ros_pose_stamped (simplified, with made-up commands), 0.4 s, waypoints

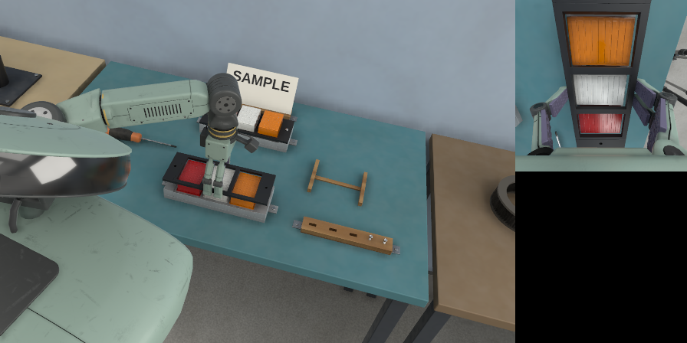R 657 16 71, 0 0 -100, -98 -21 0, 99. Base. Camera -64 -344 894, 67 25 -70, 43 -90 10
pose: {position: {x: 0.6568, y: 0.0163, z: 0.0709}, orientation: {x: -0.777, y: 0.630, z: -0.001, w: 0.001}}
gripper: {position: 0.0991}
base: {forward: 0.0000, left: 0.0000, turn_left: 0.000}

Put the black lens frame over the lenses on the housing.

pose: {position: {x: 0.6599, y: 0.0158, z: 0.0707}, orientation: {x: -0.777, y: 0.630, z: -0.001, w: 0.001}}
gripper: {position: 0.0898}
base: {forward: 0.0002, left: -0.0001, turn_left: 0.000}
